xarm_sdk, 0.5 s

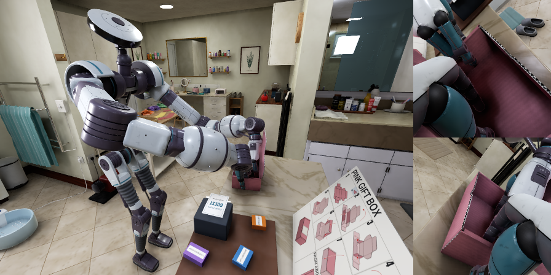R 722 -62 44, 10 11 -99, 0 99 11, 17, tips 21 32 153, 23 86 155, 8 54 89. L 747 78 28, 15 13 -98, -7 99 12, 17, tips 22 -33 153, 22 -86 156, 9 -54 93. Base. Camera 835 -812 585, -34 86 -38, 93 36 -3
right.set_servo_cartesian([721.9, -62.2, 43.7, 173.4, 5.4, 179.6])
right.set_gripper_position(122)
right.move_thumb(20.6, 32.3, 153.3)
right.move_index(22.6, 85.5, 155.0)
right.move_middle(8.4, 54.0, 88.5)
left.set_servo_cartesian([747.1, 77.8, 28.4, 172.8, 9.3, -177.3])
left.set_gripper_position(120)
left.move_thumb(21.6, -33.1, 153.4)
left.move_index(22.2, -86.5, 155.6)
left.move_middle(8.8, -54.1, 92.6)
base.move(0.0, 0.0, 0.0)

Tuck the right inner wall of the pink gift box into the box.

right.set_servo_cartesian([722.3, -70.5, 119.8, 173.9, 5.1, 178.1])
right.set_gripper_position(176)
right.move_thumb(21.4, 25.3, 153.2)
right.move_index(21.6, 89.7, 154.9)
right.move_middle(8.6, 54.1, 92.8)
left.set_servo_cartesian([739.7, 88.2, 93.1, 171.1, 9.0, -177.2])
left.set_gripper_position(97)
left.move_thumb(21.6, -32.7, 152.8)
left.move_index(21.9, -81.6, 154.8)
left.move_middle(8.8, -54.3, 93.1)
base.move(0.2, 0.2, 0.1)
